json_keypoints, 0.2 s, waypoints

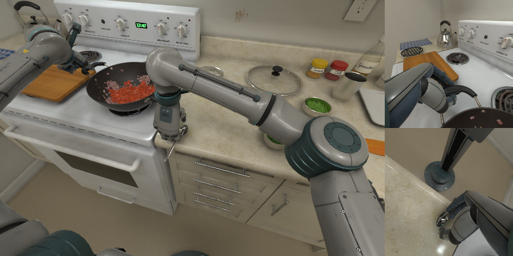R 470 153 33, 57 -5 -82, -82 6 -57, 36, tips 15 20 122, 21 77 123, 4 64 123, -12 75 120, -27 77 107. L 621 576 102, 56 -15 -81, -24 -97 0, 19, tips 15 -31 121, 24 -66 123, 6 -65 123, -8 -28 65, -17 -31 57. Camera 126 21 445, 64 17 -75, 26 -96 0
{"right": {"points": [401.2, 158.7, 131.5, 492.4, 151.2, 49.0, 446.8, 154.3, 17.1], "thumb": [15.2, 19.7, 121.9], "index": [20.8, 77.0, 122.8], "middle": [3.9, 63.8, 122.9], "ring": [-12.4, 75.5, 119.6], "little": [-27.5, 77.3, 107.3]}, "left": {"points": [553.4, 593.4, 199.8, 616.4, 556.9, 102.4, 626.0, 595.0, 102.3], "thumb": [14.8, -31.1, 121.1], "index": [23.9, -65.5, 123.0], "middle": [5.9, -65.1, 123.2], "ring": [-7.7, -28.5, 64.6], "little": [-16.9, -31.0, 56.5]}}

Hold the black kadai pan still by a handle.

{"right": {"points": [401.0, 158.1, 132.0, 492.2, 150.6, 49.6, 446.7, 153.8, 17.7], "thumb": [15.3, 20.2, 121.6], "index": [20.9, 76.8, 122.9], "middle": [3.8, 63.7, 122.9], "ring": [-12.5, 75.4, 119.7], "little": [-27.5, 77.2, 107.5]}, "left": {"points": [553.4, 592.4, 200.6, 618.0, 563.4, 103.0, 624.0, 586.9, 103.0], "thumb": [15.0, -56.3, 110.0], "index": [21.1, -45.9, 117.1], "middle": [6.1, -49.0, 116.1], "ring": [-8.0, -28.7, 63.7], "little": [-15.8, -30.8, 57.4]}}
